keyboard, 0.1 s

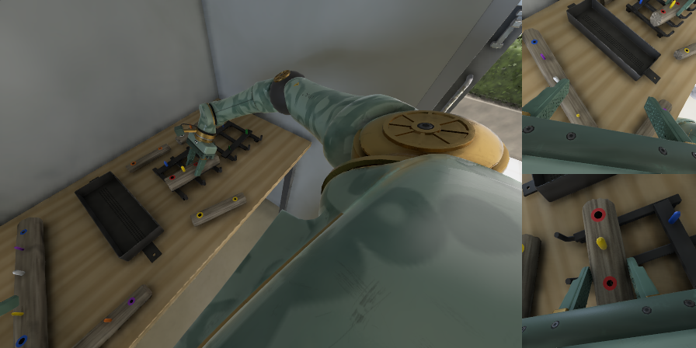R -247 537 447, -43 82 -39, -67 1 74, 51. L -511 411 31, 8 72 69, 99 0 -12, 110. Base. Head -53 52. Camera 601, 0 79 62, 100 0 0

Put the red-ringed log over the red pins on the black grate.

R> f1 z15
